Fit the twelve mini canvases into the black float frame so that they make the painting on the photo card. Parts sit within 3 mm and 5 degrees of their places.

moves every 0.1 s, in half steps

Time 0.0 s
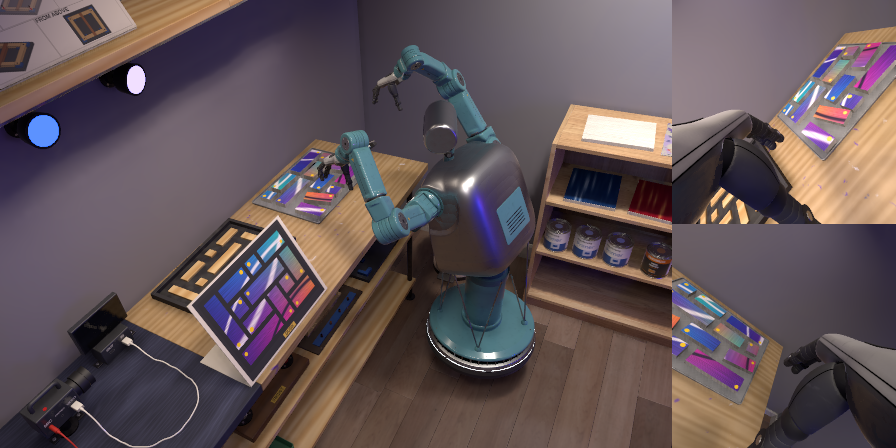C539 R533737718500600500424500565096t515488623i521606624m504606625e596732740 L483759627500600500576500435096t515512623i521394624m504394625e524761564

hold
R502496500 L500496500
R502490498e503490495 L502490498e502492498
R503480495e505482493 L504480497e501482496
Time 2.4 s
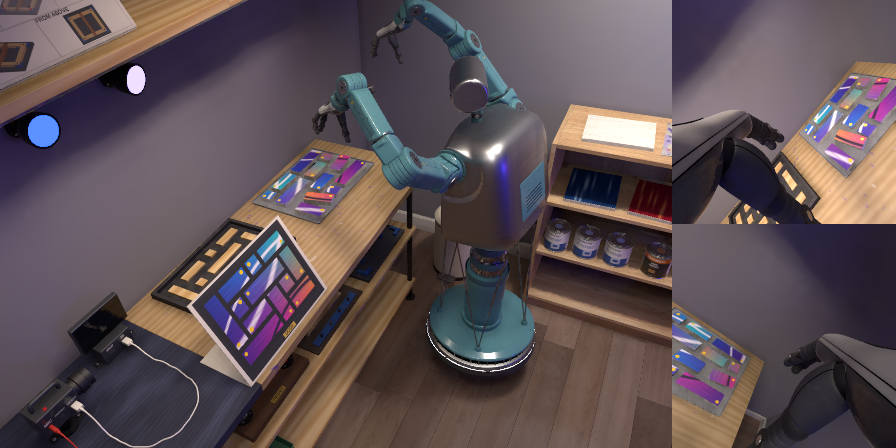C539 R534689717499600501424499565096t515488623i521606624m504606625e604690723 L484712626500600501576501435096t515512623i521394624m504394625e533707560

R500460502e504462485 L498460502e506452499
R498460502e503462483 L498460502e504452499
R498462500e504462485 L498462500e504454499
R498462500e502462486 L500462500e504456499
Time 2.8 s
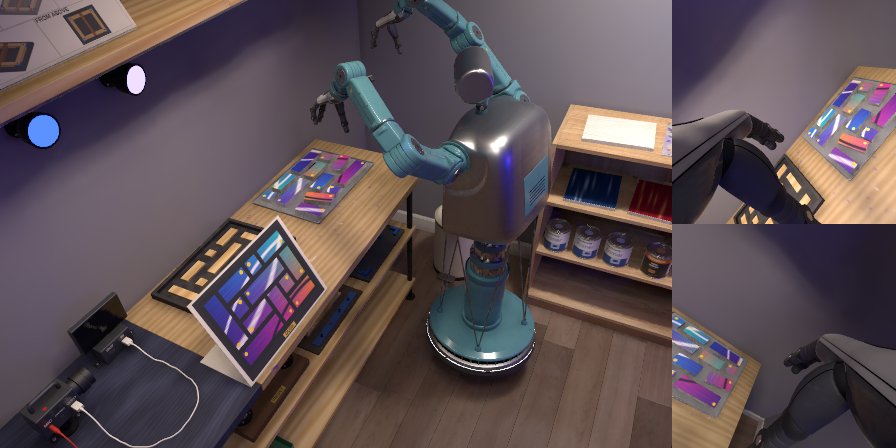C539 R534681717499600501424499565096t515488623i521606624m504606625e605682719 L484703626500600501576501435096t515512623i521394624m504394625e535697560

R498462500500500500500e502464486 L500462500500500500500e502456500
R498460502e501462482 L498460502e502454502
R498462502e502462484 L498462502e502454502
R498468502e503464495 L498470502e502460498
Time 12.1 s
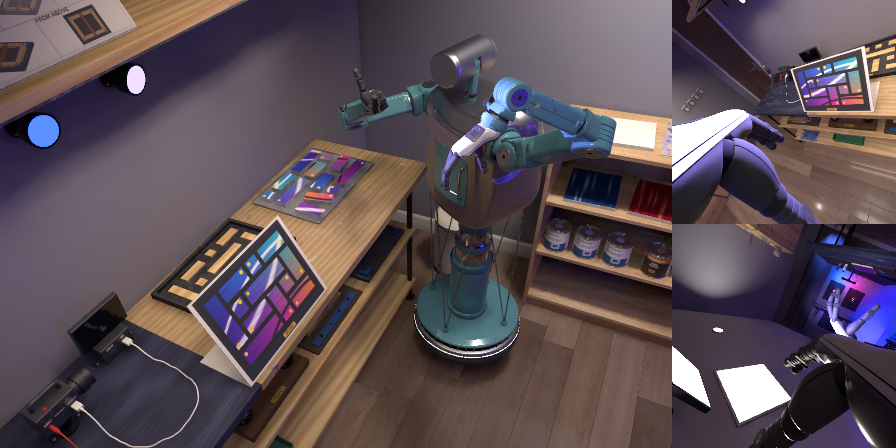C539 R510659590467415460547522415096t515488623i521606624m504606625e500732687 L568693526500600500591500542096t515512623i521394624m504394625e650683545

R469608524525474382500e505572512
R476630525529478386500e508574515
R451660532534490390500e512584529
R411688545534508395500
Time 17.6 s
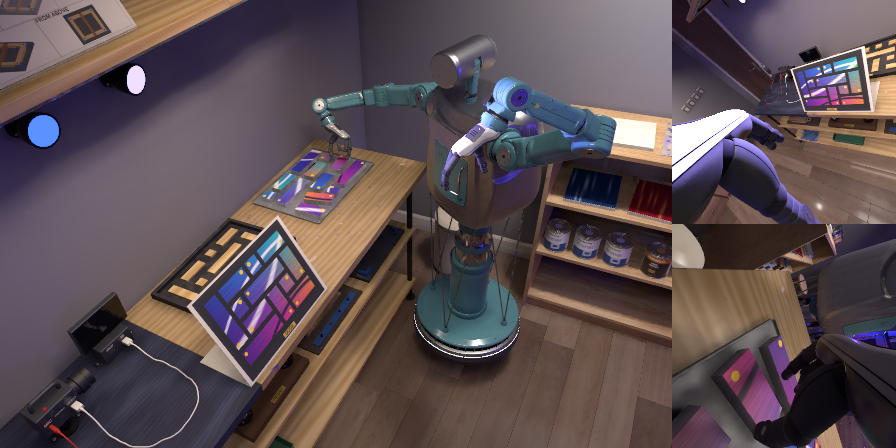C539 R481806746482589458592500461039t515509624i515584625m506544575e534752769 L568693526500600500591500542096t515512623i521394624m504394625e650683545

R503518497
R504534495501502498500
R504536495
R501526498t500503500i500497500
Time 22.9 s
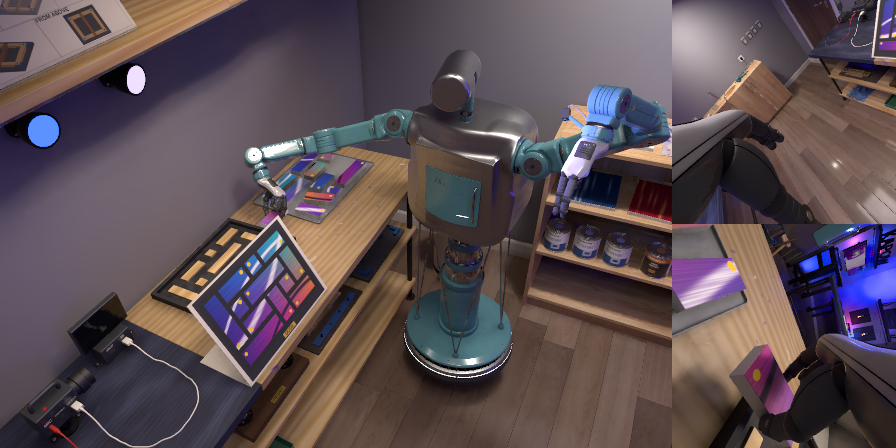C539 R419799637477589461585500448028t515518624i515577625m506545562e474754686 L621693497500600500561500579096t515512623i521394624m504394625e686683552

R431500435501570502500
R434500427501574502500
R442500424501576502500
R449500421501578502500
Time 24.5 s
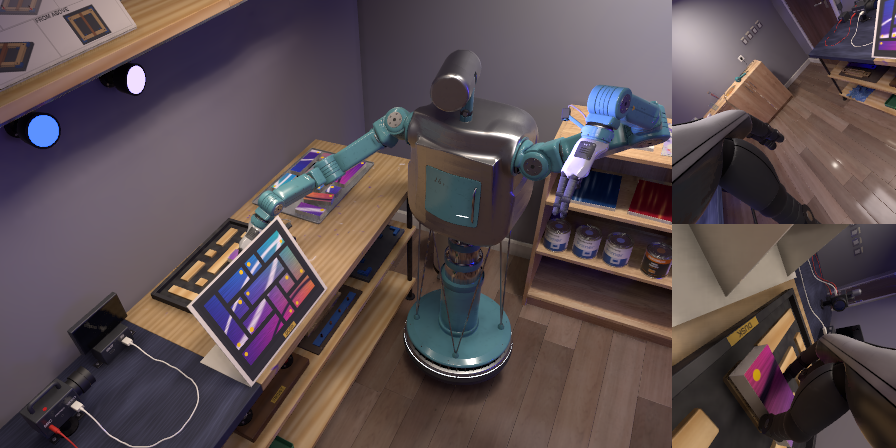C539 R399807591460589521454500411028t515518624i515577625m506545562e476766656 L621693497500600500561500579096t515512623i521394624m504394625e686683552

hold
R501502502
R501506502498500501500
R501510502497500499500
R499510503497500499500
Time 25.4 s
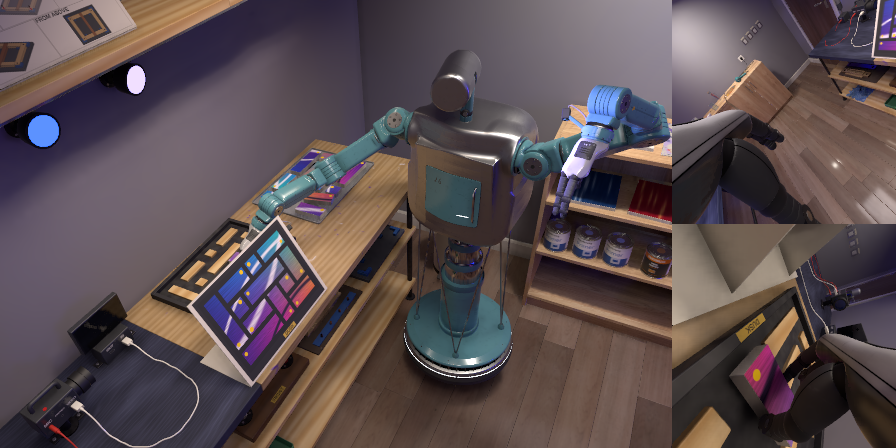C539 R399811592461590518454498411028t515518624i515577625m506545562e476768657 L621693497500600500561500579096t515512623i521394624m504394625e686683552

R500512500
R500512500
R500512500
R500510500
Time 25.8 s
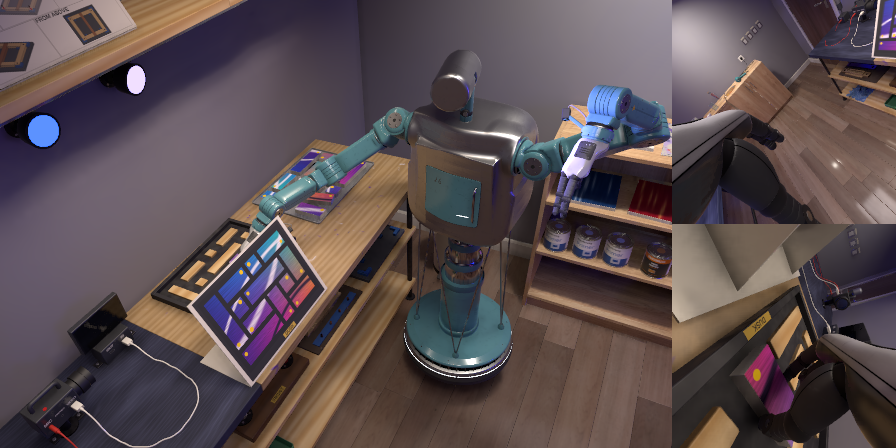C539 R399813592461590518454498411028t514518624i515577625m506545562e477768657 L621693497500600500561500579096t515512623i521394624m504394625e686683552

hold
hold
hold
R500500500
hold
hold
hold
R500500500
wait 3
Rt501511498i501488498
Rt500503500i500497500
Rt500499500i500501500
Rt500499500i500501500
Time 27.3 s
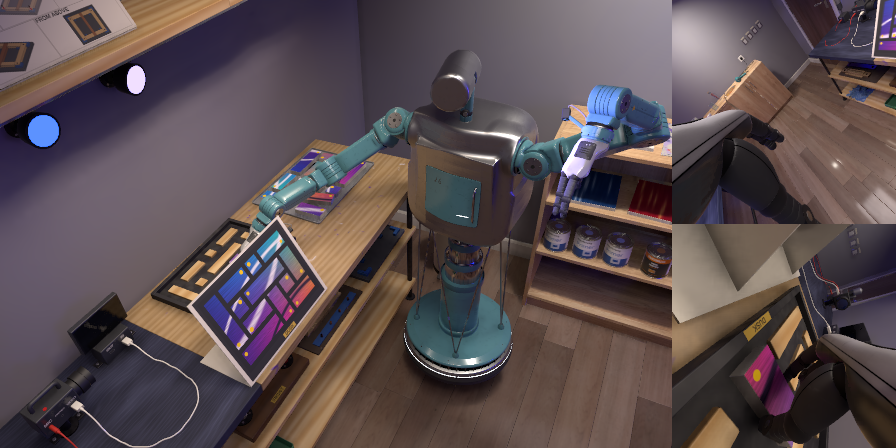C539 R399813592461590519454498411031t514516624i515579626m506545562e477768657 L621693497500600500561500579096t515512623i521394624m504394625e686683552

Rt500498500i500502500
hold
R500496500
R500482500m500500501
R502468506499500498500t501499500m500499506
R514460524497500493500m500498507
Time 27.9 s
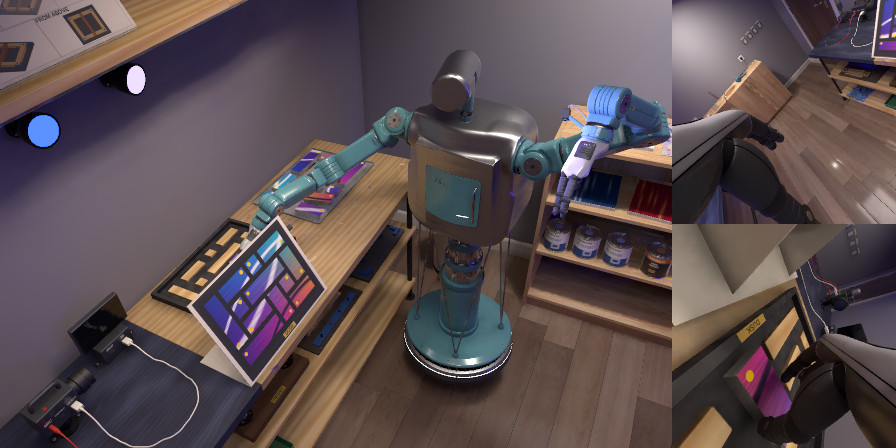C539 R400809592461590518454498411032t514514624i514580626m506544564e476768658 L621693497500600500561500579096t515512623i521394624m504394625e686683552

R529462551495498487500t501497500i501503500m500499507
R546474576490496480500t500495500i500504500m500500506
R556486596488494475500t500496500i500504500
R565494608486494471500i500502500
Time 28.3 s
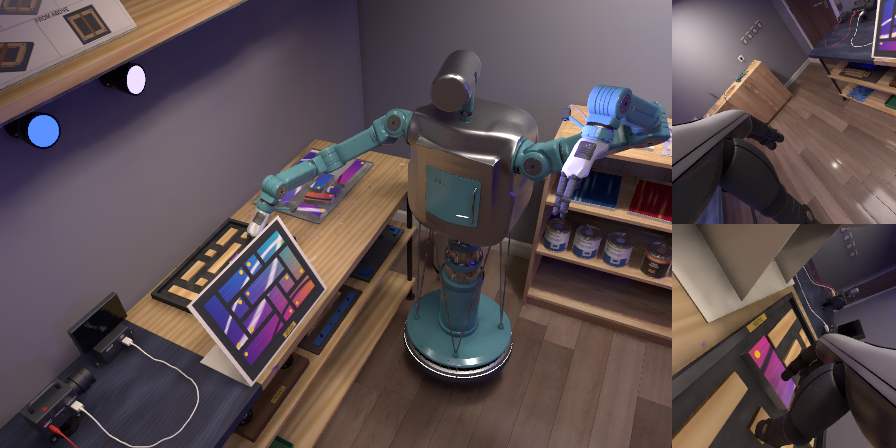C539 R409804607472595512456498410038t515510624i515583626m506543573e477765677 L621693497500600500561500579096t515512623i521394624m504394625e686683552

R568498611488494470500m500500501e529464626
R567498607488492470500m500500501e542482604
R566498605488492470500e551500585
R568500611489494468500e562512574
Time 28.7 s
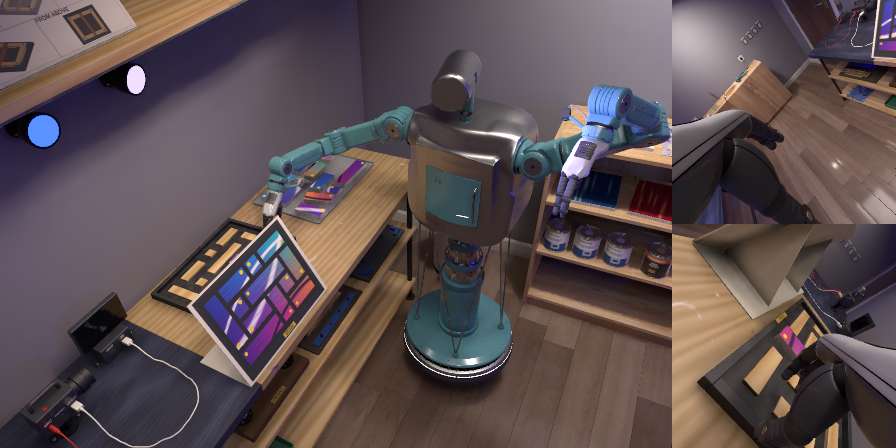C539 R423803628491600502460498408039t515510624i515584626m506543574e485762700 L621693497500600500561500579096t515512623i521394624m504394625e686683552

R570502616489494468500
R571502618488492466500
R571502618488492466500
R571502618491492467500
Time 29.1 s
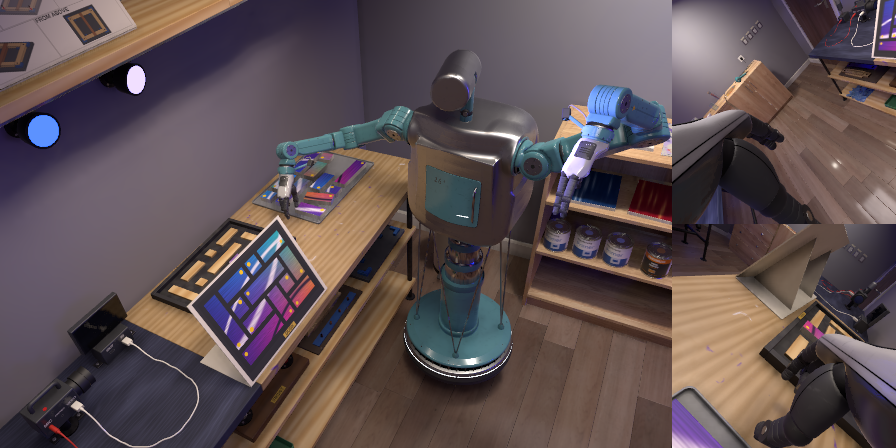C539 R439803652514599493465499406039t515509624i515584626m506543574e499766712 L621693497500600500561500579096t515512623i521394624m504394625e686683552

R571504618491492467500
R566506609492492469500e541490533
R559510597493494471500e533486530
R549518579495496476500e523490521
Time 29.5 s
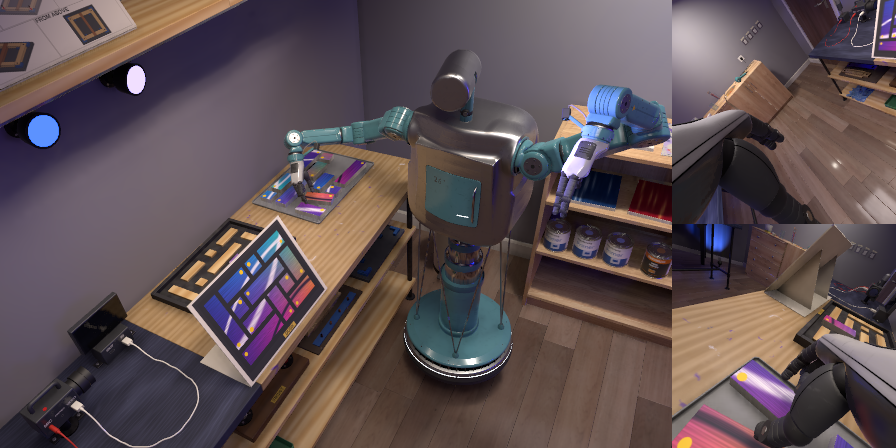C539 R453804675535593488470500405039t515509624i515584626m506543574e509766719 L621693497500600500561500579096t515512623i521394624m504394625e686683552

R537524560497496482500
R525524540497496488500
R513522521499498492500
R505516507
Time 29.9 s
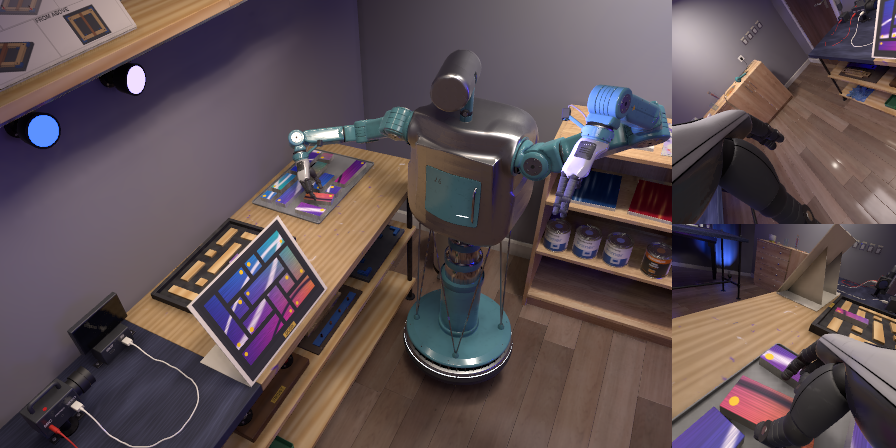C539 R459808684544589487472500404039t515509624i515584626m506543574e512766720 L621693497500600500561500579096t515512623i521394624m504394625e686683552

hold
hold
hold
R500508500
R500516500499498503500
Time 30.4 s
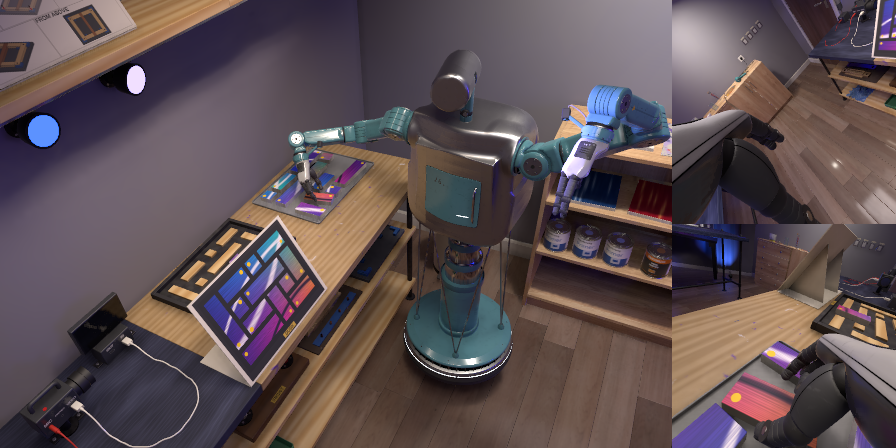C539 R459810684544589487472501404039t515509624i515584626m506543574e511766720 L621693497500600500561500579096t515512623i521394624m504394625e686683552

R500520500
R500520500t500503500i500498500
R500518500t500508500i500492500
R498512501t500501500i500499500
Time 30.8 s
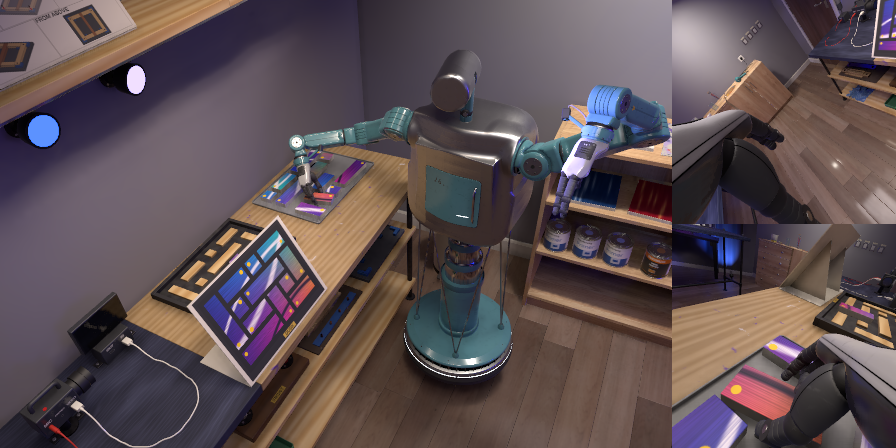C539 R459814684543589487473500404035t515512624i515581626m506543574e511767719 L621693497500600500561500579096t515512623i521394624m504394625e686683552

R500506500t501506500i501495500m500500499
R500502500t500501500i500497500m500500501
Rt500504500i500495500
R500496500t500501500i500498500
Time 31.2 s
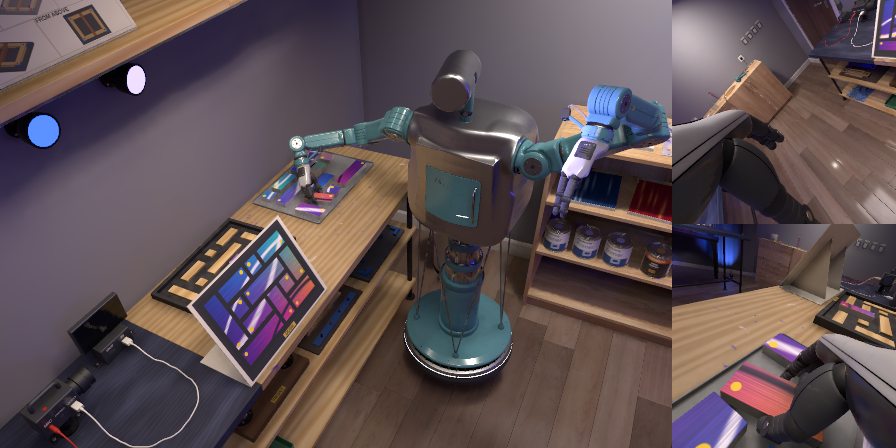C539 R459815684543589487473500404030t515515624i515578626m506543575e511768719 L621693497500600500561500579096t515512623i521394624m504394625e686683552

R500482500t501508499i501492499m500500498
R500464500500502500500t501514498i501487498m500500497
R495448493500506500500t501516497i501485497m500500497
R489438483500512500500t501517497i501483497m500500497
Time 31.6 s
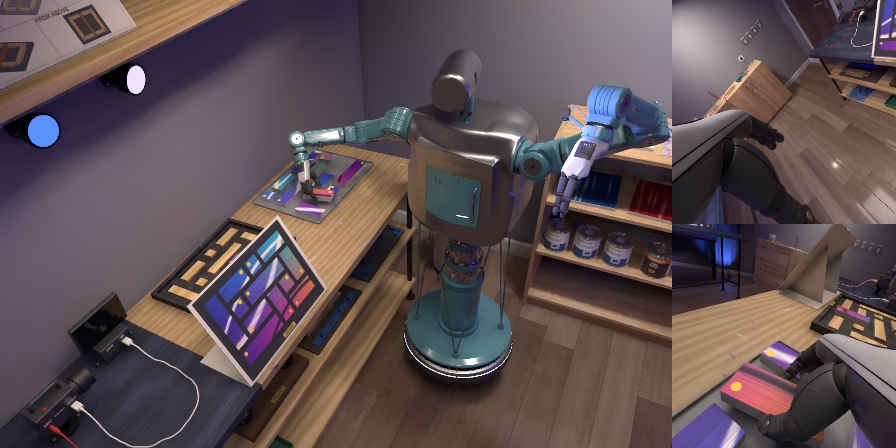C539 R459808683543589487471500404028t515517624i515577625m506543572e512766720 L621693497500600500561500579096t515512623i521394624m504394625e686683552

R475446458500530500500m500500497
R462462431500550500500i502483497m500500497
R453480415499562498500m500500497
R448492409500566500500
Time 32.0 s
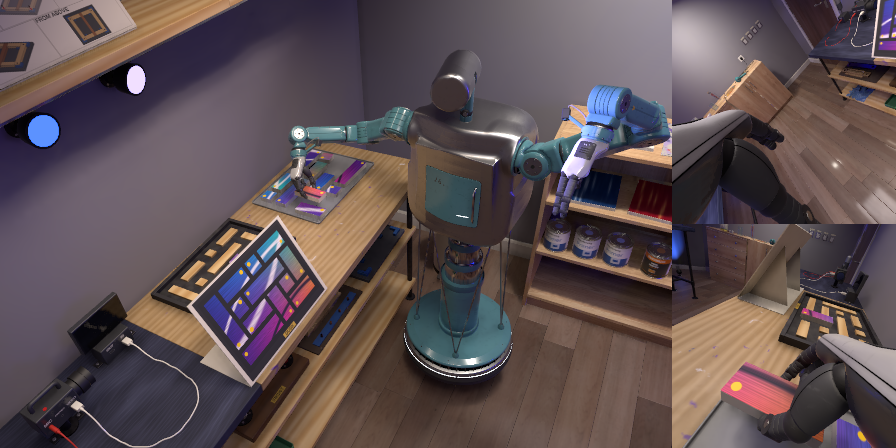C539 R451799670537589475443501418028t515517624i515576625m506543568e513768719 L621693497500600500561500579096t515512623i521394624m504394625e686683552

R447498405500570500500m500500497
R447500405498570501500
R449500404499570503500m500500497
R448500402499570503500
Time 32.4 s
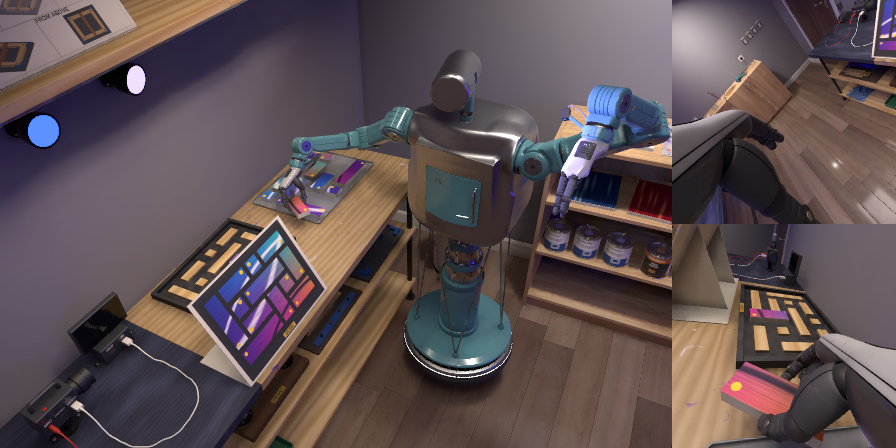C539 R440799650521589460410502456028t515517624i515576625m506543565e512771716 L621693497500600500561500579096t515512623i521394624m504394625e686683552

R449500400499570503500
R449500400499570503500m500501498
R447502401499570503500
R448504402501568502500
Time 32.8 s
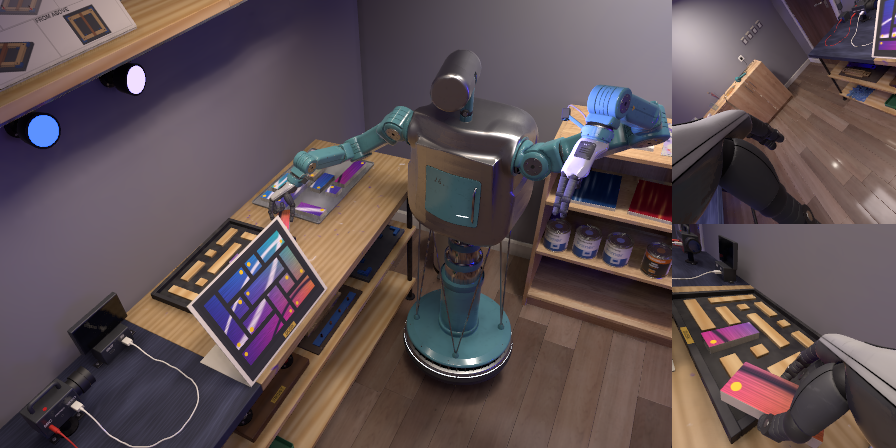C539 R428799629499589454400501504028t515517624i515576625m506544563e500776703 L621693497500600500561500579096t515512623i521394624m504394625e686683552

R451508410501564502500
R457514420501556502500
R471528443501540502500
R483538464501524502500
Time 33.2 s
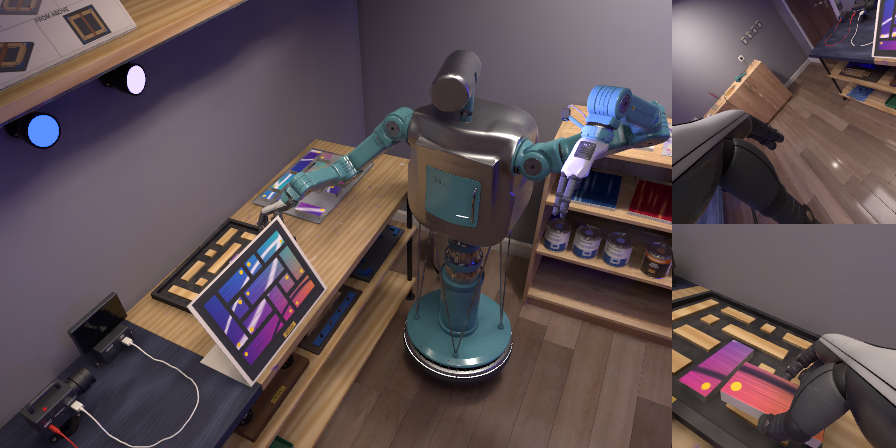C539 R419802613481589458409501542028t515517624i515576625m506544562e492783679 L621693497500600500561500579096t515512623i521394624m504394625e686683552

R493538483
R498526494
R500514500
hold
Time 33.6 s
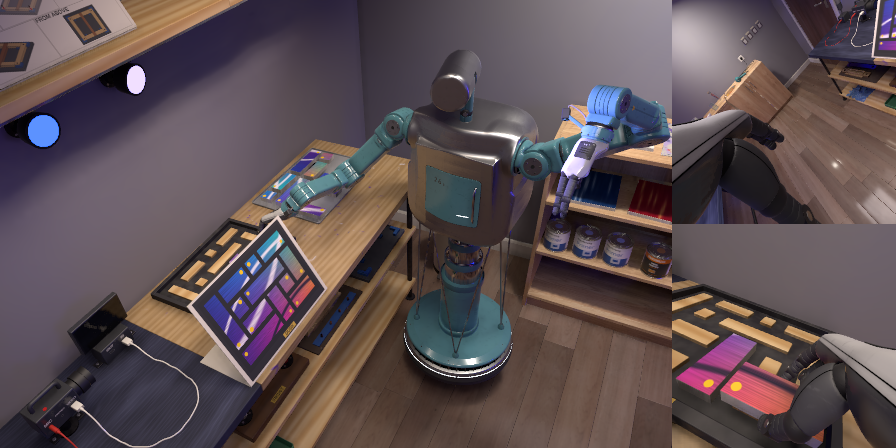C539 R418808611479589459411500546028t515517624i515576625m506544562e493785676 L621693497500600500561500579096t515512623i521394624m504394625e686683552

hold
hold
R501502502
R503508501501500502500
R503510501
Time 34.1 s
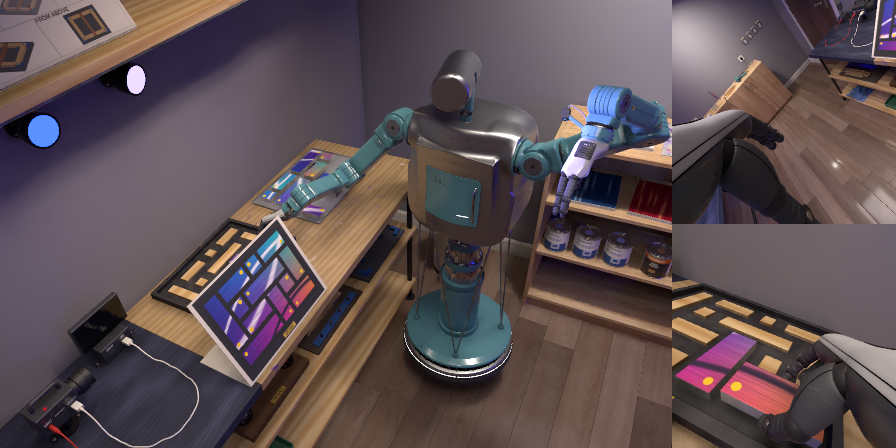C539 R418809611478589460411499546028t515517624i515576625m506544562e493785676 L621693497500600500561500579096t515512623i521394624m504394625e686683552

R502512499
R502512499
R502514499
R500512500t500516497m500501500
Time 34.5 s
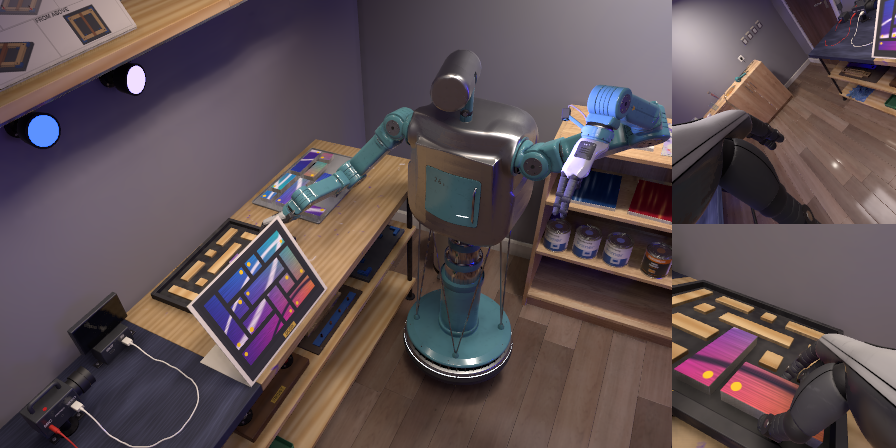C539 R418812611478589460411499546028t515517624i515576625m506544562e494786676 L621693497500600500561500579096t515512623i521394624m504394625e686683552

R500512500
R500508500
R500504500
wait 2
Rt500509499i501491499
Rt500501500i500499500
Rt500499500i500501500
Rt500499500i500501500
Rt500498500i500502500
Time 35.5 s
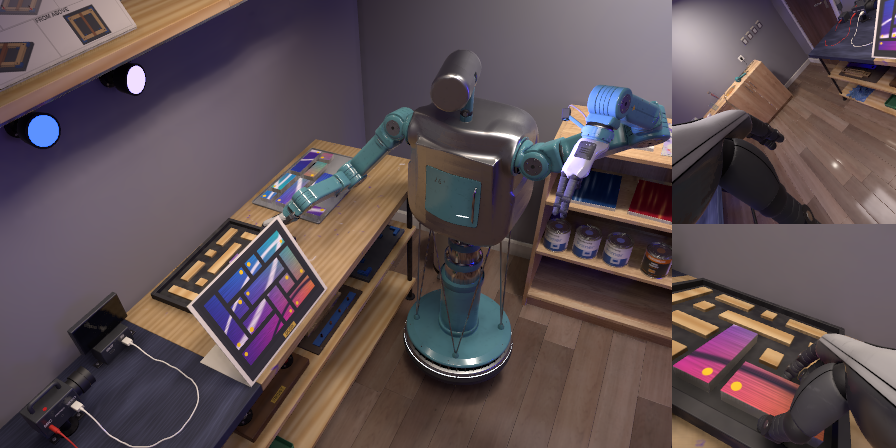C539 R418813611478589460411499546031t515516624i515579626m506545562e495786676 L621693497500600500561500579096t515512623i521394624m504394625e686683552

Ri500501500
R500494500
R500476500t499497500
R503460512502498499500
R510454537504490499500t500499500m500499502
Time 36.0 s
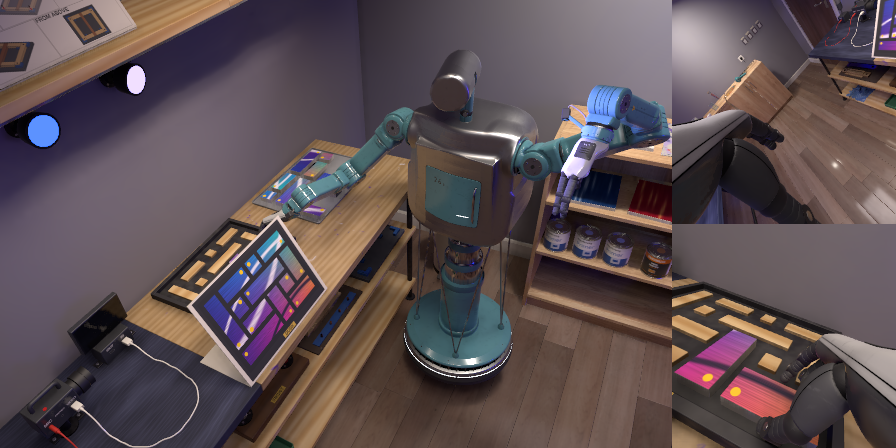C539 R418809612479589460411499546034t515514624i515580625m506545562e494785677 L621693497500600500561500579096t515512623i521394624m504394625e686683552

R520462565507480497500t500496500i500504500m500499505e501468582
R527476593511470496500t500497500m500500506e514460611
R534488611513464495500m500500506
R539494622513460495500m500500506
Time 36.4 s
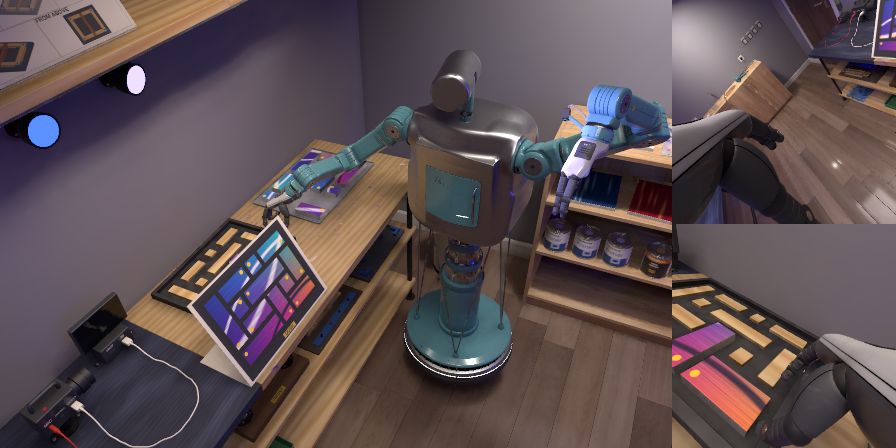C539 R424804630489592463404499527038t515511624i515583626m506545569e497778698 L621693497500600500561500579096t515512623i521394624m504394625e686683552

R540496626514458497500m500499505
R540498631516458496500
R540498632516458498500
R542498632517458500500m500500501
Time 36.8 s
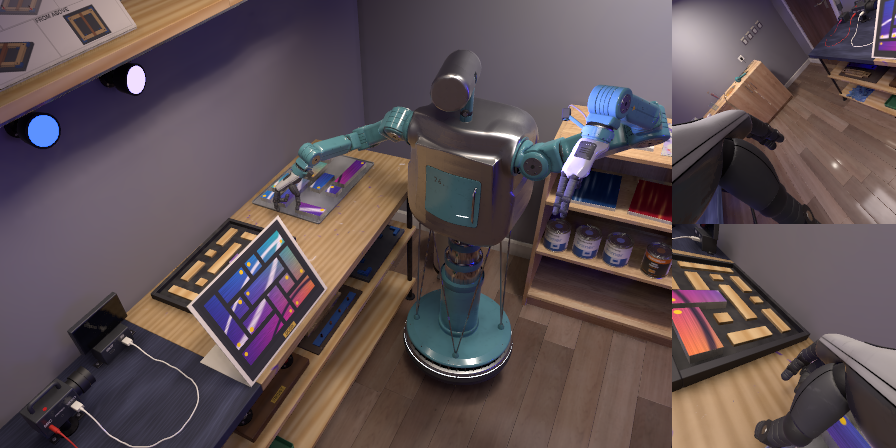C539 R433803657501596471400500496038t515510624i515583625m506544573e513769718 L621693497500600500561500579096t515512623i521394624m504394625e686683552

R542500632516458502500
R542500630516456502500
R542500630516456502500e565486523
R543500629515458505500e558500509
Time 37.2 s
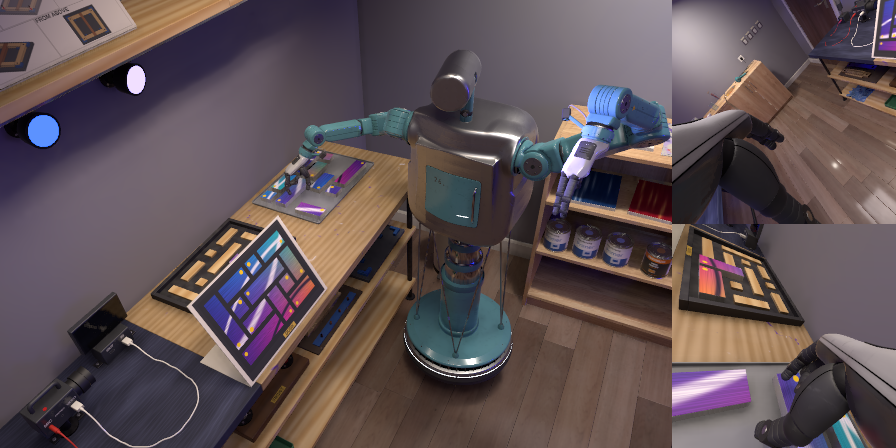C539 R442802685505599484406500466038t515510624i515583625m506544574e529763727 L621693497500600500561500579096t515512623i521394624m504394625e686683552

R545502628515458505500e549512500
R546502630515456505500e533502502
R545502628514456507500e523488508
R543500629514456507500e511488506
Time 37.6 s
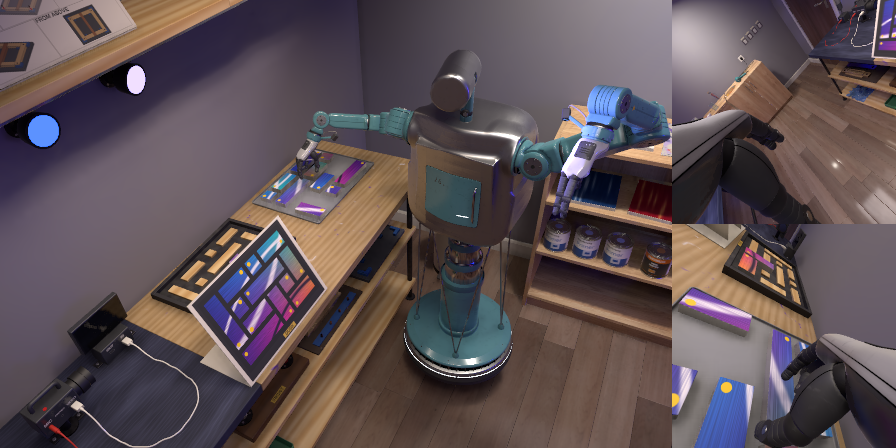C539 R451802713503600495421499439038t515510624i515583625m506544574e537763728 L621693497500600500561500579096t515512623i521394624m504394625e686683552

R543500629512456508500e496496501
R545502628513456510500e485488506
R543504623511458511500
R541508613510462509500
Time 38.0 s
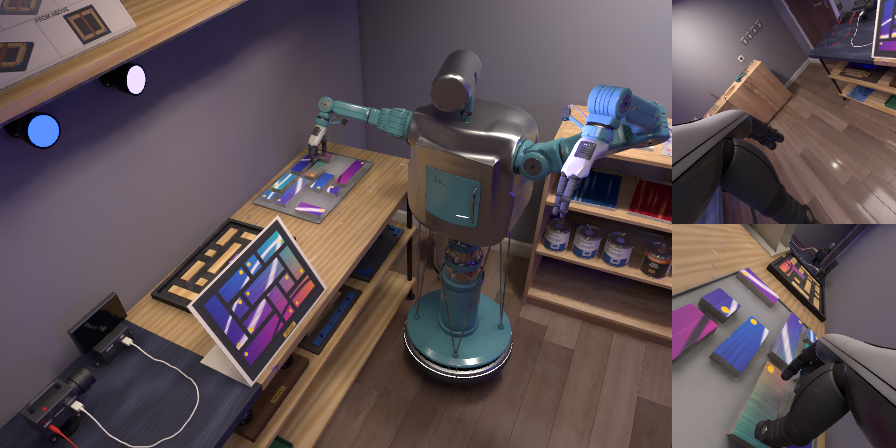C539 R460802741495600502443499418038t515510624i515583625m506544574e535760730 L621693497500600500561500579096t515512623i521394624m504394625e686683552

R534514596509468507500
R526520576507476506500
R516522552505482502500
R509524529504490500500
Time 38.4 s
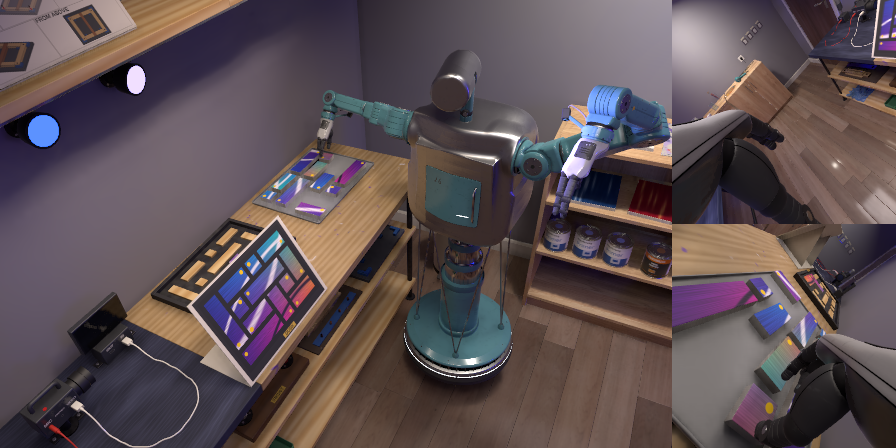C539 R466806757489599504459499409038t515510624i515583625m506544574e527754731 L621693497500600500561500579096t515512623i521394624m504394625e686683552

R504520511
R501510504502498499500
hold
hold
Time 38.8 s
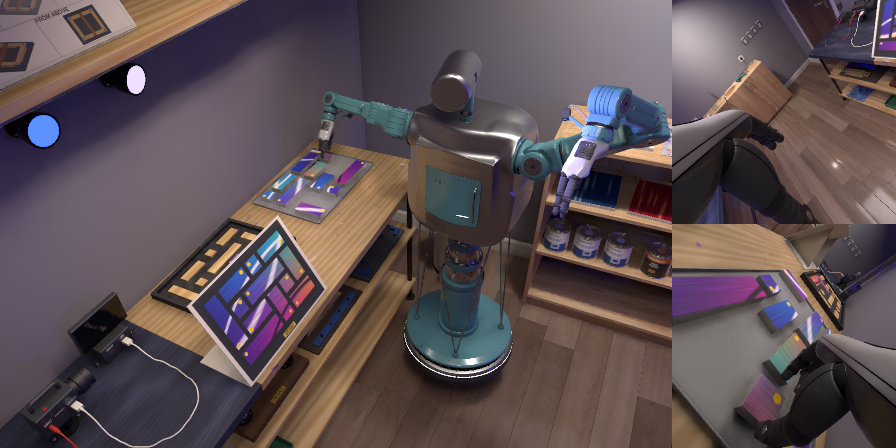C539 R466808759489599505461500408038t515510624i515583625m506544574e526754731 L621693497500600500561500579096t515512623i521394624m504394625e686683552

hold
R498512501
R498522501
R498526501
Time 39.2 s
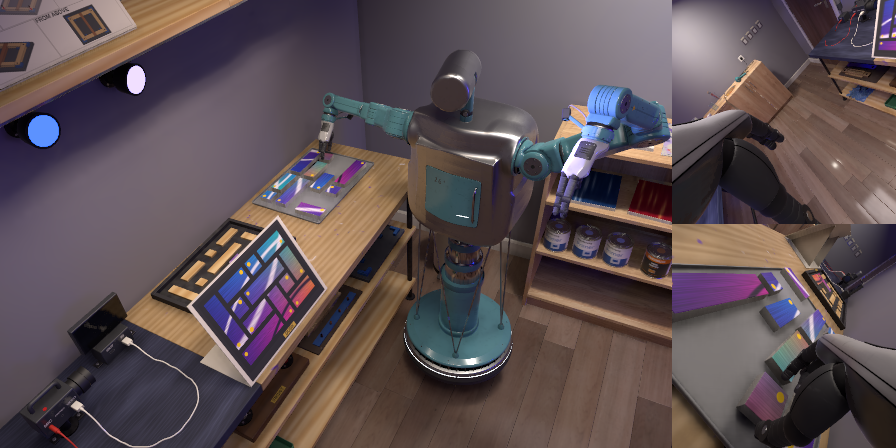C539 R466810759489599505461501408038t515510624i515583625m506544574e524754730 L621693497500600500561500579096t515512623i521394624m504394625e686683552

R498522501t500503500i500497500
R500516500t500505500i500492500
R500512500t500505500i500494500
Rt500504500i500495500
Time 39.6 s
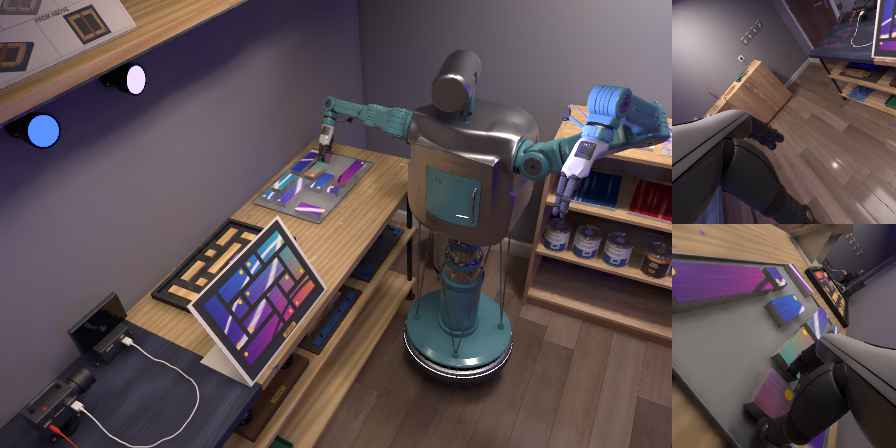C539 R466814759489599505461500408032t515514624i515578626m506544574e523755729 L621693497500600500561500579096t515512623i521394624m504394625e686683552

Rt500504500i500499500
Ri501494499m500500499
R500498500t501510499i501488498m500500497
R500482500t502515498i502483497
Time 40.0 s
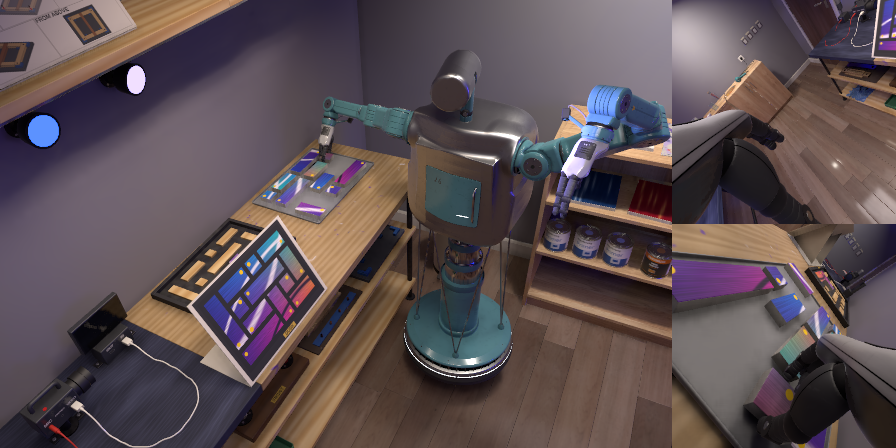C539 R466814759489599505461501408029t515515624i515575625m506544572e523755729 L621693497500600500561500579096t515512623i521394624m504394625e686683552

R499462498i501485498m500500497
R496444489500504500500t501517497i501484497m500500497
R488438475500508500500m500500497
R472448442498518501500m500500497
